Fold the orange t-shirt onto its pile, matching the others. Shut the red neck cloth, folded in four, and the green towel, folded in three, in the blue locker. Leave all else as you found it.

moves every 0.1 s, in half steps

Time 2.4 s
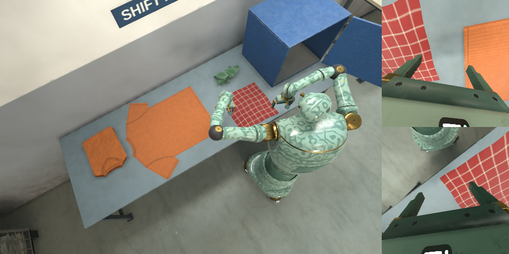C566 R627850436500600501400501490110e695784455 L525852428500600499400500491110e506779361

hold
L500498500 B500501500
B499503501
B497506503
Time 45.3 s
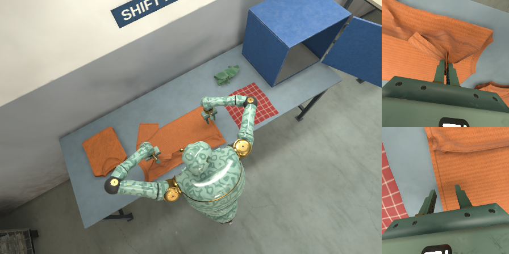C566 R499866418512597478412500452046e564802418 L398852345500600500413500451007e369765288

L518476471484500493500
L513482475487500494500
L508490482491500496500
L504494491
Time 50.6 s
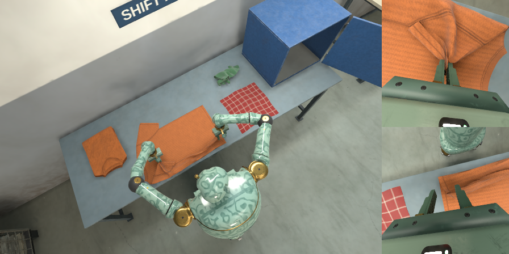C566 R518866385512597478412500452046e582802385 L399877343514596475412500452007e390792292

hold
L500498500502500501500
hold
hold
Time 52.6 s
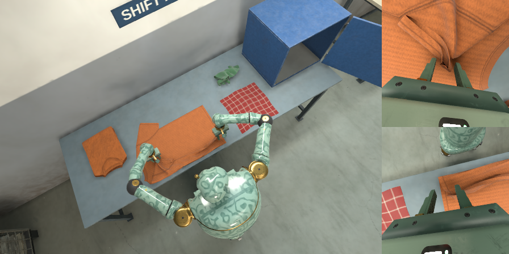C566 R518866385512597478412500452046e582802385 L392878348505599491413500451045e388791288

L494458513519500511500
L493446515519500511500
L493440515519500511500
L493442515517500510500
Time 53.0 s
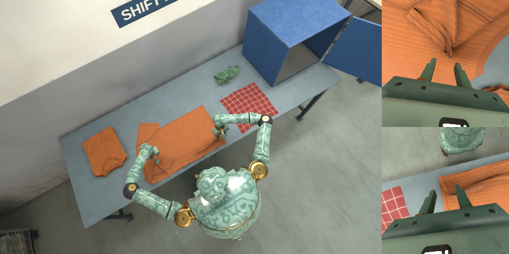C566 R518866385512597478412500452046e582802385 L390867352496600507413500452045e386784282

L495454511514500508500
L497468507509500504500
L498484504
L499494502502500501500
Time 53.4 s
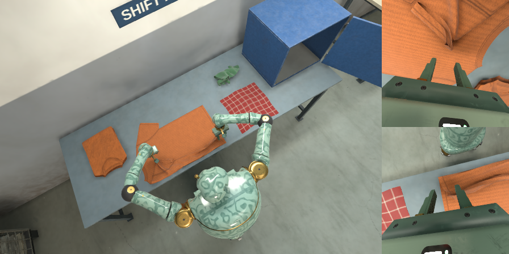C566 R518866385512597478412500452046e582802385 L390861353493599513413500452045e386780279

hold
hold
hold
L497498497
L492494494
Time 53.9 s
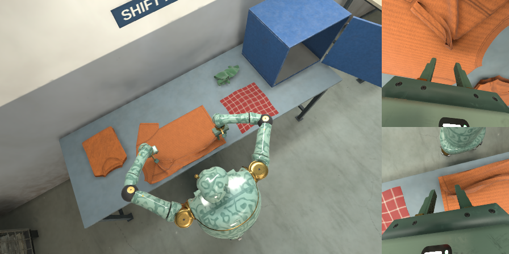C566 R518866385512597478412500452046e582802385 L389861353493599513413500452045e386780279

L483488490501498503500
L472484483505498504500
L464480477505498504500e494484469
L454476470504498506500e497476463
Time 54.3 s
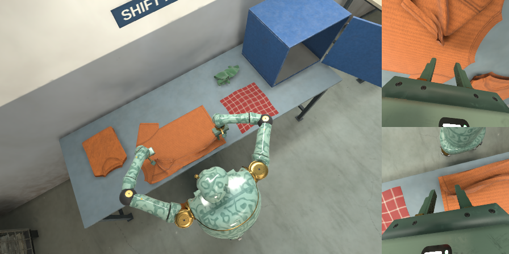C566 R518866385512597478412500452046e582802385 L383857349490598515413499450045e385779274

L448472464506496507500e495478454
L445470457508496506500e494478445
L443468450509496504500e497476439
L446470445509496504500e498478431
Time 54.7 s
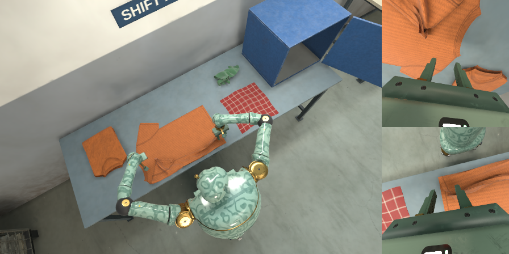C566 R518866385512597478412500452046e582802385 L371851340486597521415499448045e384773262

L449474442510496502500e498488427
L455478440513496501500e500494419
L463484437516496498500e501502415
L474490440517498497500e503510416
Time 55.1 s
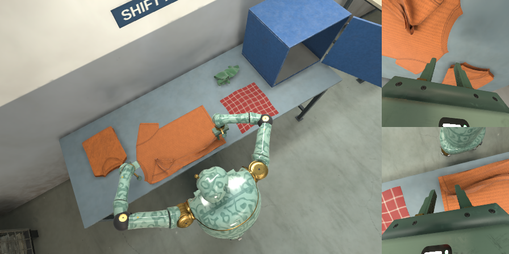C566 R518866385512597478412500452046e582802385 L363847329485594530416504446045e384772245

L486500448519500493500e502524418
L499508458519504491500e502536422
L516514470523506488500e504544427
L533518484525510487500e504556434
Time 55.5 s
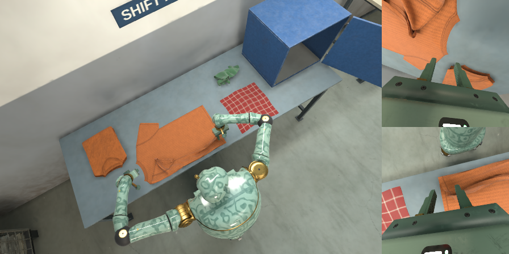C566 R518866385512597478412500452046e582802385 L364850319494588547415520451045e385780227

L543520502528512486500e501566450
L544522513528510486500e499576462
L539526524524506485500e497586477
L529528533519502482500e494588495
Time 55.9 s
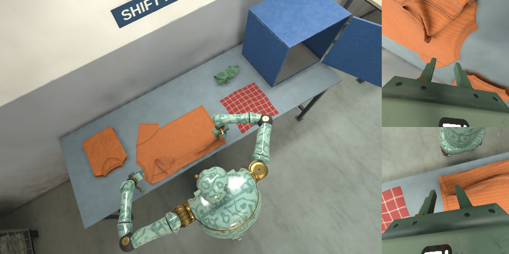C566 R518866385512597478412500452046e582802385 L372854322505578562415535461045e385796219

Re500500500 L515536540512498483500e491592516
L504544546506496483500e490594537
L500550557498494484500e489582554
L502552563491494487500e489570574
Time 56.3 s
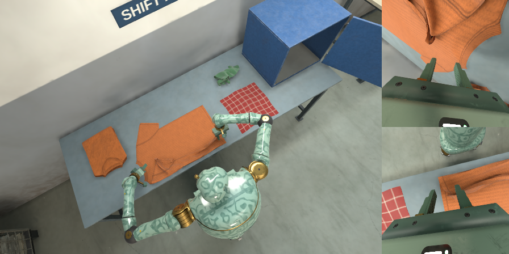C566 R518866385512597478412500452046e582802385 L374865335514575565422548461045e382815226

L510544570487496490500e490556585
L516536575485500495500e492538591
L521526580484502502500e494524600
L521514580484502506500e498508602
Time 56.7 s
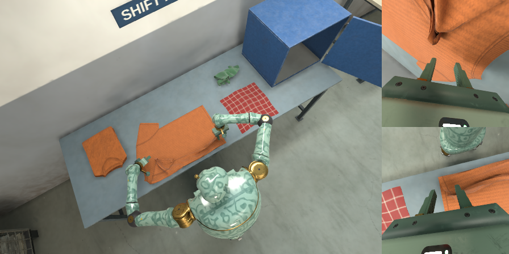C566 R518866385512597478412500452046e582802385 L378872351516581556423546456045e381825246

L520502577484504510500e500494601
L518492572484504517500e504482598
L514484566485504519500e507474591
L508474561486502522500e510466584
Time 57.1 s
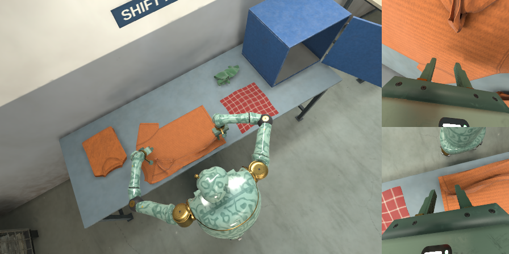C566 R518866385512597478412500452046e582802385 L381871365509588547417533455045e381822267

L502466554487500523500e514462576
L498462548489500524500e515460564
L495462540492500523500e515460555
L494462532493500521500e514462546
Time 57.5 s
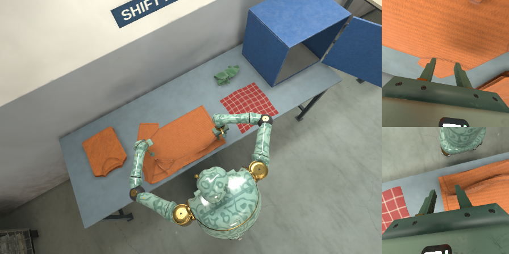C566 R518866385512597478412500452046e582802385 L381862377492592539413512453045e384813281

L494462528495498520500e515466540
L495468522496498518500e513472530
L495474515498498514500e510478522
L496482509499498508500
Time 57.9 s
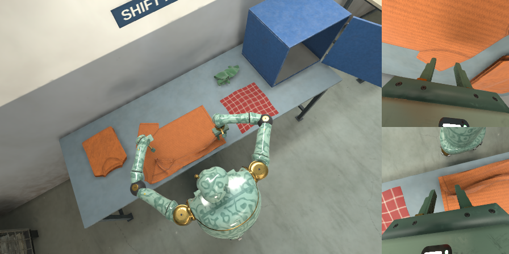C566 R518866385512597478412500452046e582802385 L379856381481591536413501452045e387807288

L498490504
L500494500
hold
hold
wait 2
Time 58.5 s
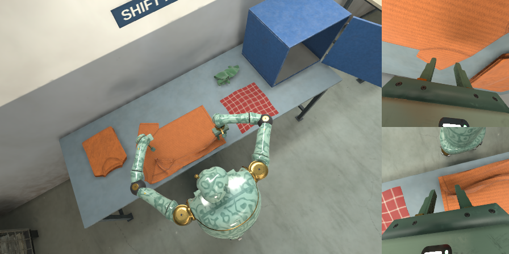C566 R518866385512597478412500452046e582802385 L379855382481591536413500451045e387806289

B502500500
B504500500
B507500500
B509500500
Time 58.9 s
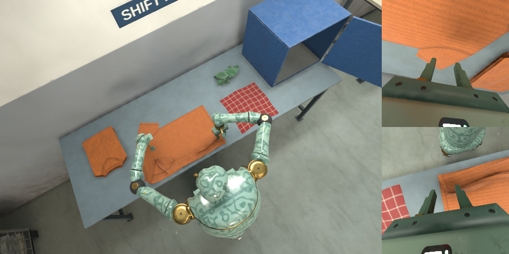C566 R517866387512597478412500452046e582802386 L378855383481591536413501451045e386806291

B512500500
B514500500
B516500500
B517501500
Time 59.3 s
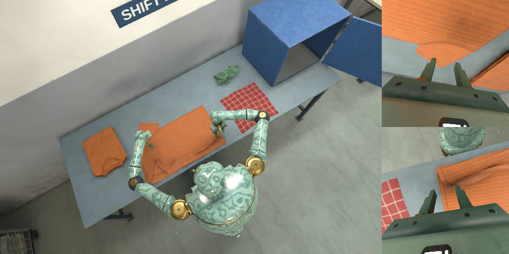C566 R514866392512597478412500452046e579802391 L375855389481591536413501451045e384806296

B519501501
B521500501
B522500500
B522500500
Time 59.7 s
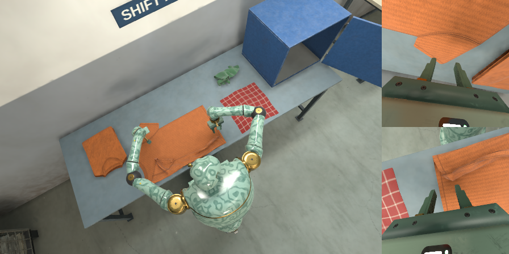C566 R510866399512597478412500452046e574802399 L371855395481591536413501451045e379806303

B522500500
B522501500
B523501500
B522500500
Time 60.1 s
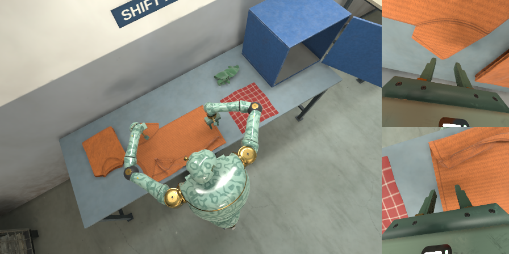C566 R504866408512597478412500452046e569802407 L365855405481591536413501451045e374806311

B521500500
B520500500
B518500501
B516500501
